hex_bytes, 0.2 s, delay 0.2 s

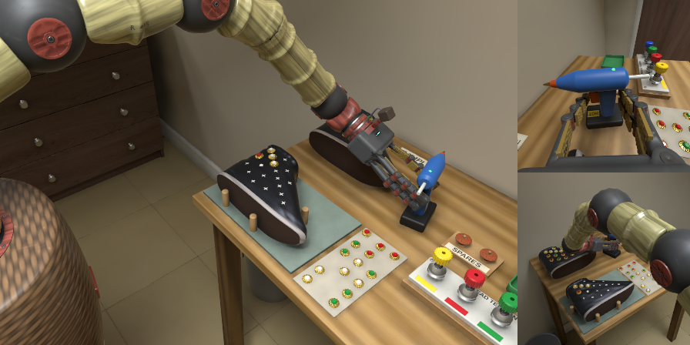R 348 613 702, 70 46 -55, -62 0 -78, 61. Camera 694, 0 63 78, 100 0 0

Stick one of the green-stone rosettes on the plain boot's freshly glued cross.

7FB7FD7C38008008007F9
